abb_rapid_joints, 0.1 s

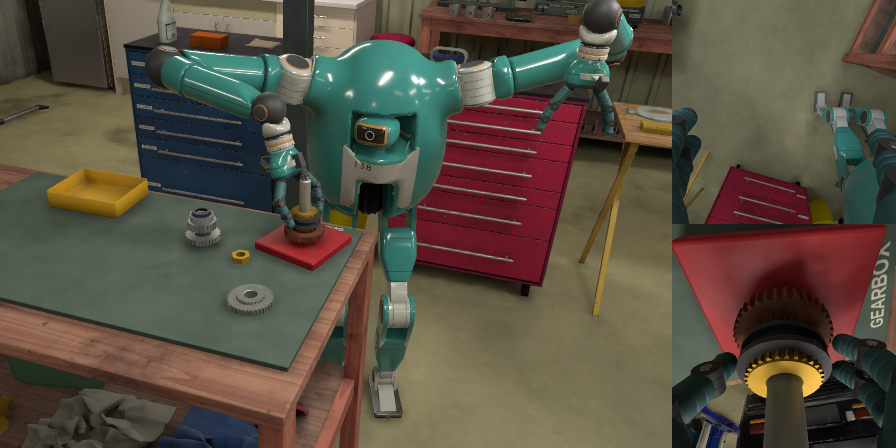R joints 93 88 -72 130 -86 60 98, 430 -191 90, 22 32 -92, -83 56 0, 73, tips 0 -45 145, 12 45 147, -12 46 147. L joints 112 112 -63 115 -60 111 -55, 327 404 279, -1 0 -100, 0 -100 0, 126, tips 0 75 145, 12 -74 147, -12 -74 147. Torso joints 440. Base. Camera 1592 -148 698, -88 2 -48, 0 100 4
T_ROB_R: MoveAbsJ [93.2,88.4,-71.5,129.6,-86.1,59.6,97.7], vmax, fine, tool0;
T_ROB_R: g_MoveTo 73.3;
T_ROB_R: Set_thumb [0.0,-45.1,145.5];
T_ROB_R: Set_index [11.5,45.0,147.1];
T_ROB_R: Set_middle [-11.5,45.7,147.0];
T_ROB_L: MoveAbsJ [112.1,112.3,-62.5,114.9,-60.2,110.6,-54.9], vmax, fine, tool0;
T_ROB_L: g_MoveTo 126.1;
T_ROB_L: Set_thumb [0.0,75.1,145.4];
T_ROB_L: Set_index [11.5,-74.0,146.6];
T_ROB_L: Set_middle [-11.5,-74.0,146.6];
Set_torso [439.7];
Set_base [0.0,0.0,0.0];

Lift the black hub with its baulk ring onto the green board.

T_ROB_R: MoveAbsJ [92.9,88.4,-71.5,129.4,-85.9,59.1,97.5], vmax, fine, tool0;
T_ROB_R: g_MoveTo 66.5;
T_ROB_R: Set_thumb [0.0,-41.1,145.5];
T_ROB_R: Set_index [11.5,41.0,147.0];
T_ROB_R: Set_middle [-11.5,41.7,147.0];
